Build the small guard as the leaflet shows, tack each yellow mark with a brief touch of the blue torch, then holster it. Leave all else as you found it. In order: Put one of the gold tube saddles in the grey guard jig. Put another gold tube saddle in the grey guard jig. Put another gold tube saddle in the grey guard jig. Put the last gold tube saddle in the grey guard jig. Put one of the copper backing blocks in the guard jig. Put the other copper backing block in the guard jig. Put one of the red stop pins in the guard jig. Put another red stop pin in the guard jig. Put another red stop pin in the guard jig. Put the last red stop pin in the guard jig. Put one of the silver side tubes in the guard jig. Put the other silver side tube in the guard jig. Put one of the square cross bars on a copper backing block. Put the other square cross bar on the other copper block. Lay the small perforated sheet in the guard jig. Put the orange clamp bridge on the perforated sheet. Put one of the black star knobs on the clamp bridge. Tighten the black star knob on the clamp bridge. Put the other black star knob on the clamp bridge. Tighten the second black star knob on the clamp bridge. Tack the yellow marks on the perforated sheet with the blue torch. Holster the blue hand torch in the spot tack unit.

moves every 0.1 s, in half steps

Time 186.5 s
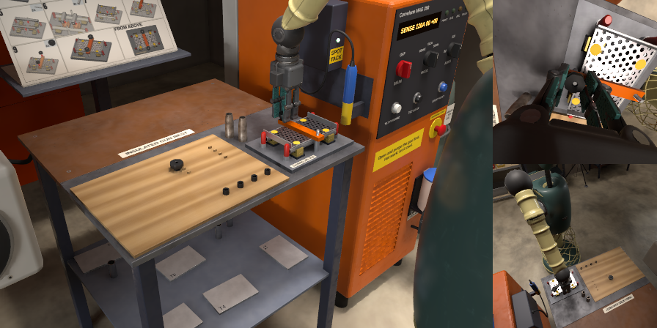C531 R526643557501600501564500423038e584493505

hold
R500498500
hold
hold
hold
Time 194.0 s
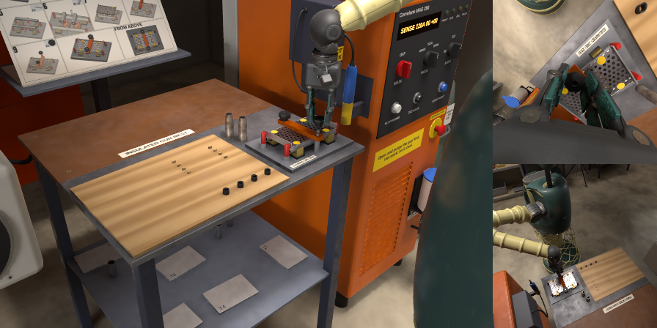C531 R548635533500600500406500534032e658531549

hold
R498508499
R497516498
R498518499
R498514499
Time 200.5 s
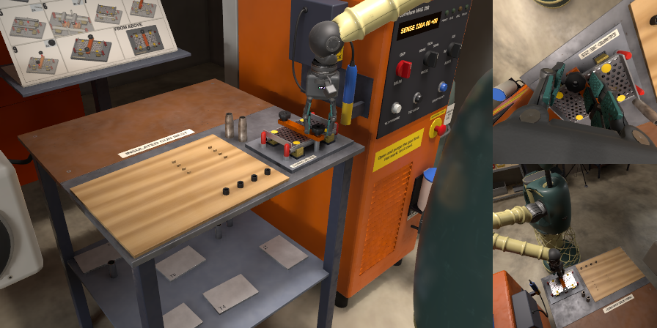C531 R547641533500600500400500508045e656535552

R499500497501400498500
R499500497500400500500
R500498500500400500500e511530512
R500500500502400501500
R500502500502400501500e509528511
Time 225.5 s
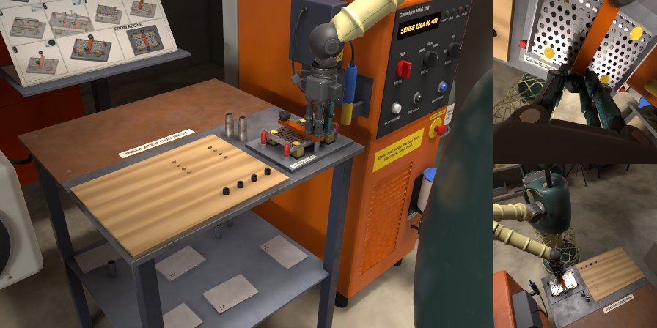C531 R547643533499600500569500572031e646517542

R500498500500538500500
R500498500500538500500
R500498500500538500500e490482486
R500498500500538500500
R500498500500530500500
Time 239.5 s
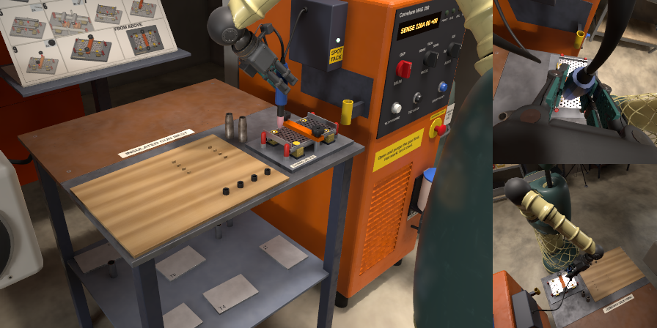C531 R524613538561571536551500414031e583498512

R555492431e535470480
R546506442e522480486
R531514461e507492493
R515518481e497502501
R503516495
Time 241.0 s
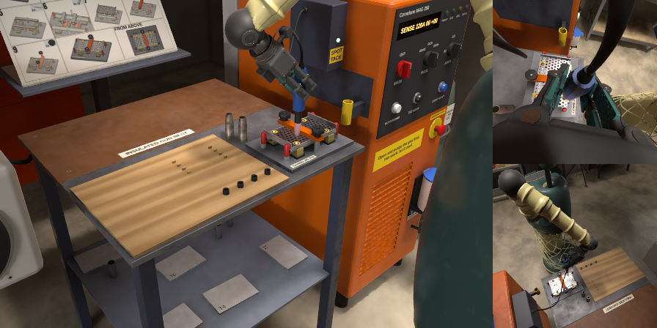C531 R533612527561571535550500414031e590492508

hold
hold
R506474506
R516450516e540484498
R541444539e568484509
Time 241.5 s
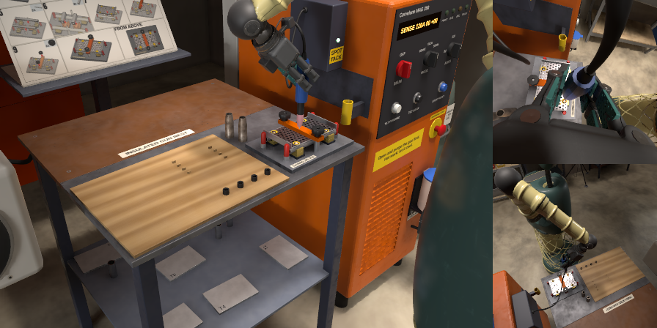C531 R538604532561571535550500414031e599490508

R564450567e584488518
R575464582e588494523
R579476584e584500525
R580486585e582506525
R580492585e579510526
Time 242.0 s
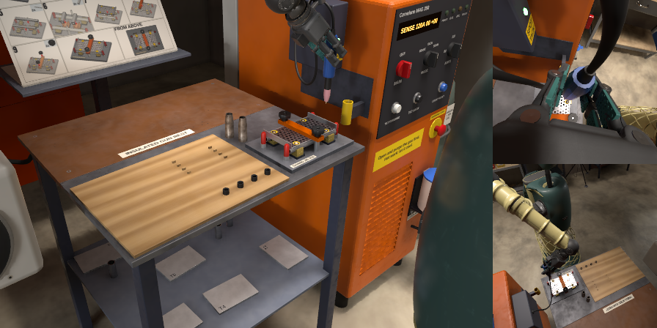C531 R557598553561571535550499413031e619490514

R580500585e573514527
R577508580e564516526
R562518565e548518522
R544526546e527518521
R521528523e506514516
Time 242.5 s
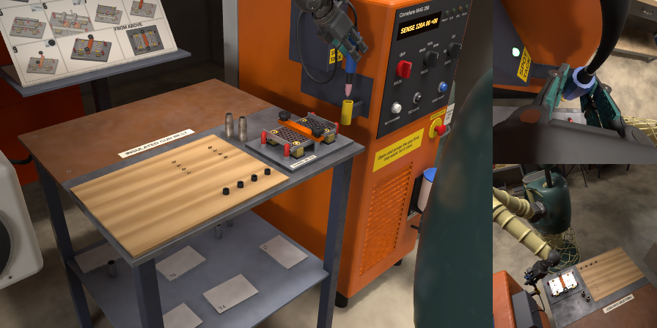C531 R574603571561571535550499413031e635494521

R506530506e491512513
R499536497e484512513
R498542496e482514517
R498548499e479518520
R500552500e480520523
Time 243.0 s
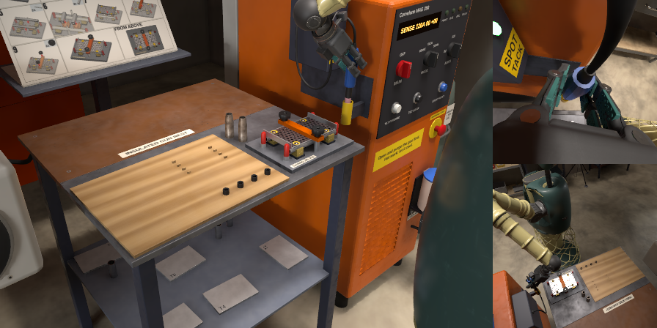C531 R574615571561571535550499413031e631498526

R501550498e478520522
R499544497e481518518
R499534497e486516514
R499524497e491512511
R499512497e494506506
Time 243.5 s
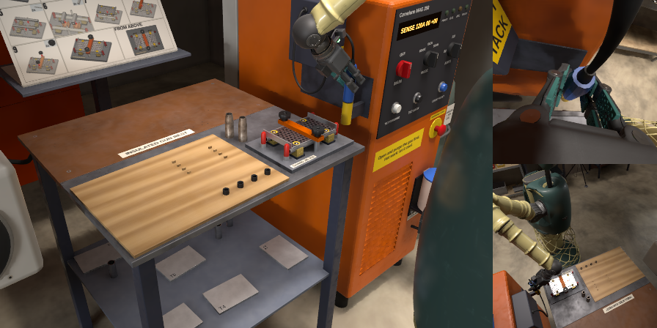C531 R575625571561571535550499414031e626503531

R499506497e496504502
Re499502502
hold
R500498500500500500500
hold
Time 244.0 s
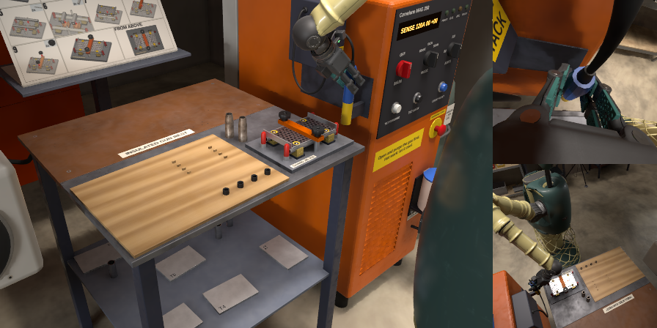C531 R575626571561571535550499414031e625503531

R499500497500500500523
R499500497
hold
hold
R498498499
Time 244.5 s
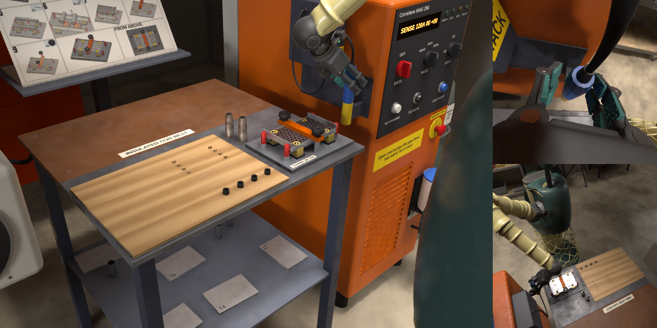C531 R575626571561571535550499414054e625503531

R493490496
R485480490
R472468484e490488486
R461456476e486484481
R451442470e481478475
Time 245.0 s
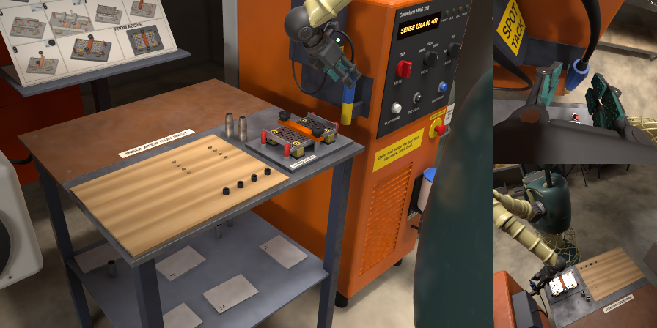C531 R567618567561571535550499414054e623500528

R445434468500500500531e477474470
R446436469e475476469
R452444471e477482473
R464458478e483486479
R477474487e489492488
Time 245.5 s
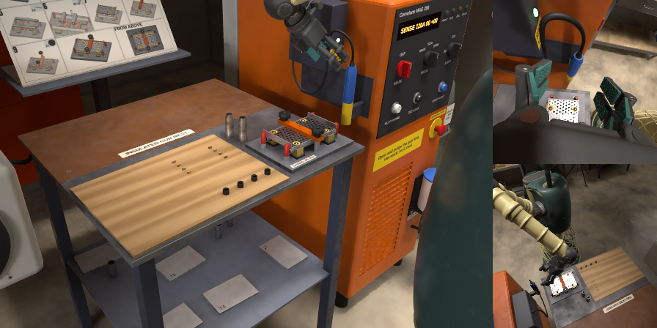C531 R555603560561571535551500414085e617494520

R490486493e494496494
R497496498
hold
hold
hold
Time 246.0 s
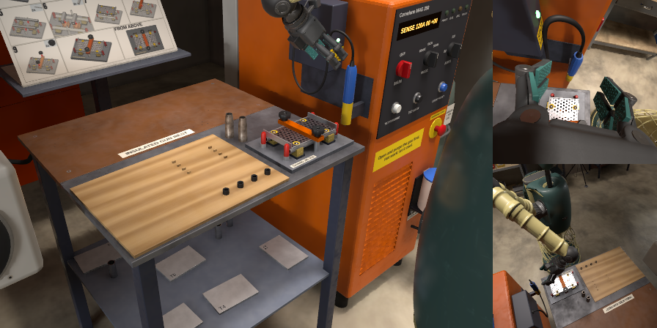C531 R554602559561571535550499414085e617494519

hold
hold
hold
hold
hold
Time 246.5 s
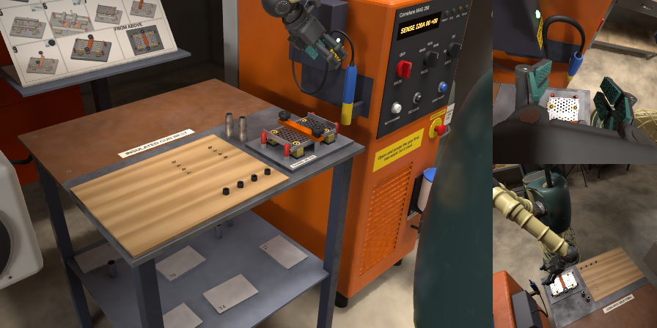C531 R554602559561571535550499414085e617494519

hold
hold
hold
hold
hold
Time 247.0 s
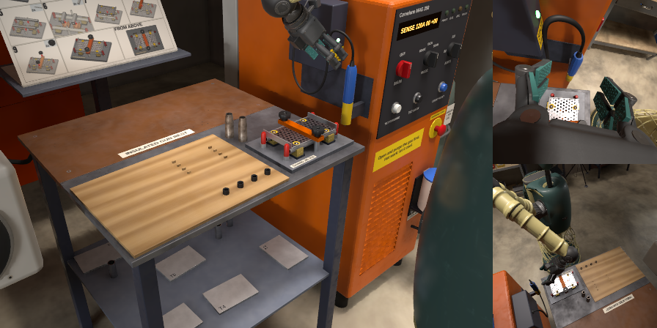C531 R554602559561571535550499414085e617494519

hold
hold
hold
hold
hold
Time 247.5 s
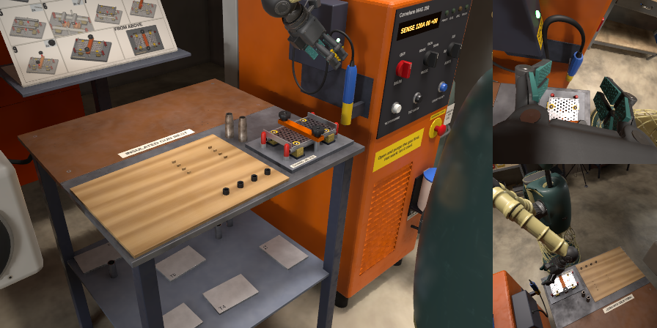C531 R554602559561571535550499414085e617494519

done
